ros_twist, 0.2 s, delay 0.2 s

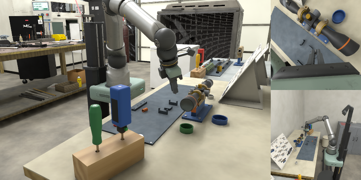R 494 -250 117, 6 38 -92, 66 -71 -25, 8. Base. Camera 783 -1063 378, -48 82 -30, 87 50 -2

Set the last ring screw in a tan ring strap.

twist: {linear: {x: 0.155, y: 0.189, z: 0.083}, angular: {x: -0.83, y: 0.83, z: -0.47}}
gripper: {position: 0.000}
cmd_vel: {linear: {x: 0.000, y: 0.000}, angular: {z: 0.00}}
